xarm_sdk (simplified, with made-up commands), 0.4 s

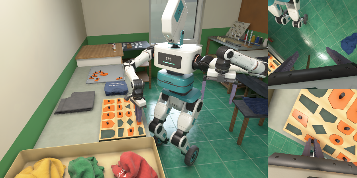R 535 43 811, 0 0 -100, -30 -95 0, 13. L 320 430 1015, 0 0 -100, -35 94 0, 128. Base. Camera 1216 702 1529, -62 -63 -46, -70 72 -4
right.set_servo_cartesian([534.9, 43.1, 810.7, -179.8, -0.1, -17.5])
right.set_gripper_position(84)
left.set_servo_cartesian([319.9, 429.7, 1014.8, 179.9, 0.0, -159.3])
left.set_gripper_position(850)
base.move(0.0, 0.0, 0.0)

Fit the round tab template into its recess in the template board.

right.set_servo_cartesian([534.9, 43.0, 809.7, -179.8, -0.1, -17.6])
right.set_gripper_position(177)
left.set_servo_cartesian([320.1, 429.7, 1014.8, 179.9, 0.0, -159.3])
